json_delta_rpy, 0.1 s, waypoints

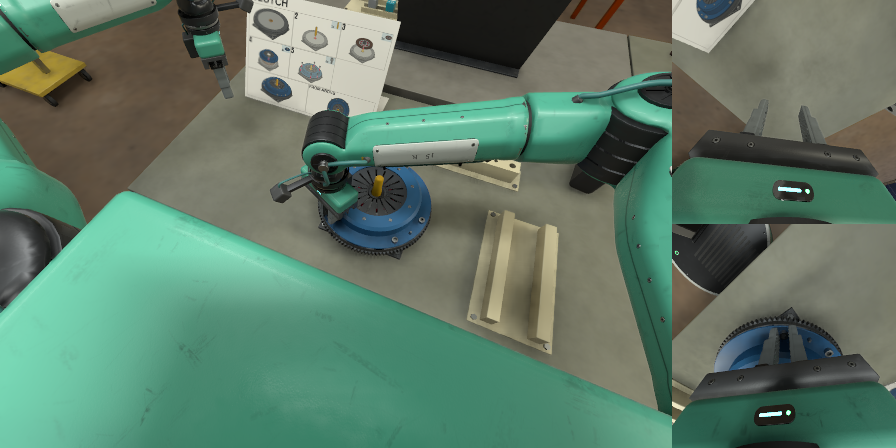R 385 161 886, -1 1 -100, 44 90 0, 15. L 552 495 989, -1 -1 -100, -73 -68 1, 46. Base. Camera 114 29 1402, 44 19 -88, 40 -92 0

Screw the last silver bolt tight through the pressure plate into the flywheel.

{"right": {"position": {"x": 0.8, "y": 0.8, "z": 0.0}, "rotation": {"roll": 0.0, "pitch": -0.2, "yaw": 0.3}, "grip": 0.13}, "left": {"position": {"x": 0.0, "y": -0.3, "z": 0.8}, "rotation": {"roll": 0.3, "pitch": 0.0, "yaw": 0.2}}, "base": {"forward": -0.4, "left": -0.2, "turn_left": 0.0}}
